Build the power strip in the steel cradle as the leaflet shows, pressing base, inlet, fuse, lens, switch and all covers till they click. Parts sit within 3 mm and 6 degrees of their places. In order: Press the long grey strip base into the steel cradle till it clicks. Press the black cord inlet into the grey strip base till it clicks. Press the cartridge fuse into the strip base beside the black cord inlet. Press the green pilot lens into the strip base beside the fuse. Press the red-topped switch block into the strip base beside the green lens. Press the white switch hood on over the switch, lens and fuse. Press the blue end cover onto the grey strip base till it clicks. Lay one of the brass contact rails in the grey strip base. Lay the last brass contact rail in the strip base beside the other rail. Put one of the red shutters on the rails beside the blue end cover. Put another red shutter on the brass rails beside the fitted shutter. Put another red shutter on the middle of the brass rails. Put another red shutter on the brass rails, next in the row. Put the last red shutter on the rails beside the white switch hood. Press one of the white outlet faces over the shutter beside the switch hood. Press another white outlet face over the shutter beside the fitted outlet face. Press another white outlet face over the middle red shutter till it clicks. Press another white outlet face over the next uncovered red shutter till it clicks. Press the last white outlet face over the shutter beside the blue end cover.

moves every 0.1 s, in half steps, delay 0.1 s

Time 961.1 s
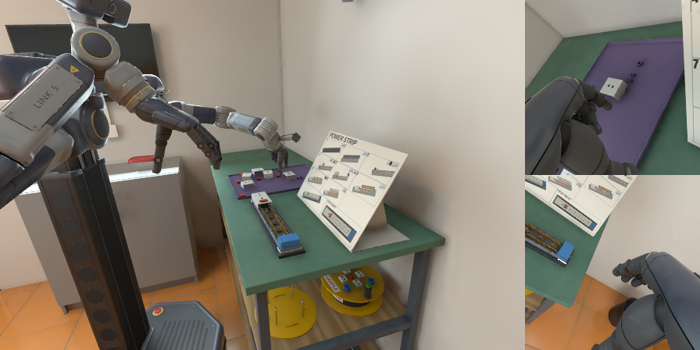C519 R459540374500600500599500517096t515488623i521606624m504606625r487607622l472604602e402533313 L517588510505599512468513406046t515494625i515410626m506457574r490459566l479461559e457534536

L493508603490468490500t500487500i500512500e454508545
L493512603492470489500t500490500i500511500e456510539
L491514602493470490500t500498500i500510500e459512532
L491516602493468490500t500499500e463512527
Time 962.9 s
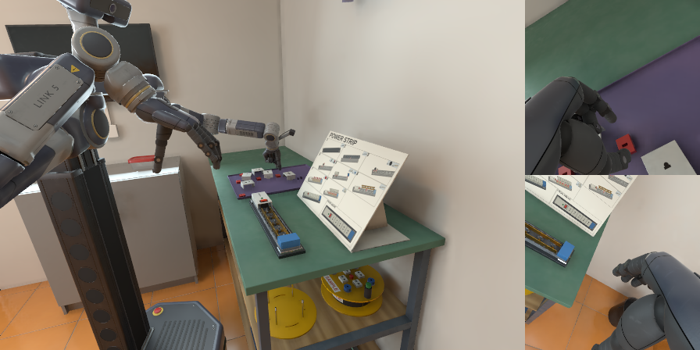C519 R459539374500600500599500517096t515488623i521606624m504606625r487607622l472604602e402533313 L515603563520598505525500403022t515479624i515428625m506456574r490460566l478461560e436542552

hold
hold
L494502499
L490508497
L492518499500498500500
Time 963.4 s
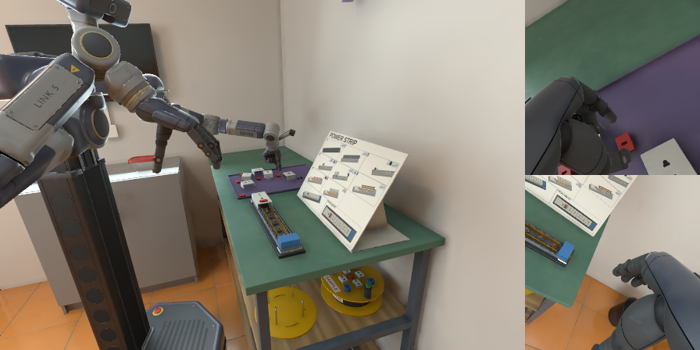C519 R459539374500600500599500517096t515488623i521606624m504606625r487607622l472604602e402533313 L515603562520598505525500403022t515479624i515428625m506456574r490460566l478461560e436543552

L497528500
L500532500
L497532500
L497526500e504506495
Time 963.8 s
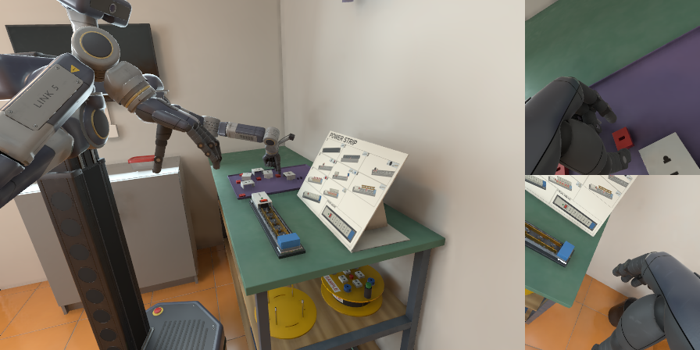C519 R459539374500600500599500517096t515488623i521606624m504606625r487607622l472604602e402533313 L514609562520598505526500403022t515479624i515428625m506456574r490460566l478461560e436546550

L497518500
L498508501
hold
L497500500
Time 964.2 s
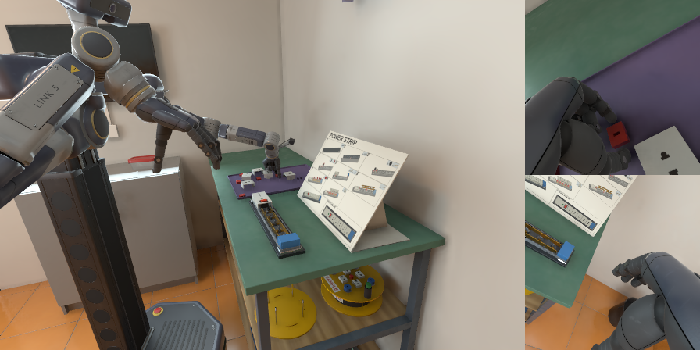C519 R459539374500600500599500517096t515488623i521606624m504606625r487607622l472604602e402533313 L514613562520598505526500403022t515479624i515428625m506456574r490460566l478461560e436547550

hold
Lt500495500i500504500
Lt500492500i500509500
Lt500495499i500505499m500500499r500500499l500500499
Lt501490498i501509498m500500497r500500497l500500498
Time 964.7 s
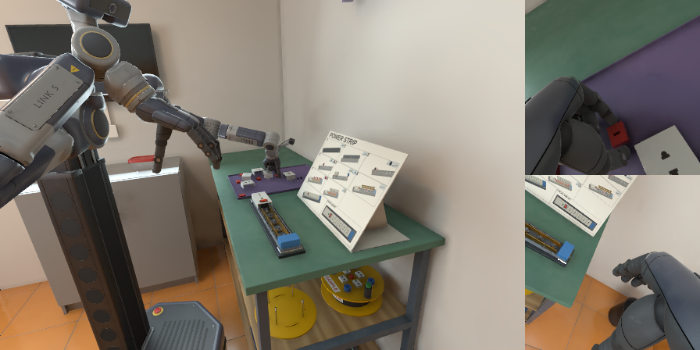C519 R459539374500600500599500517096t515488623i521606624m504606625r487607622l472604602e402533313 L514613562520598505526500403013t515474624i515434625m506456574r490460566l478461560e436547550

L498498501t501490498i501508498l501500497
L500480500t500493499i500506499m500500497r500500497
L498458497500502500500m500500497r500500497l501499498
L498444487500506500500m500500497l500500498
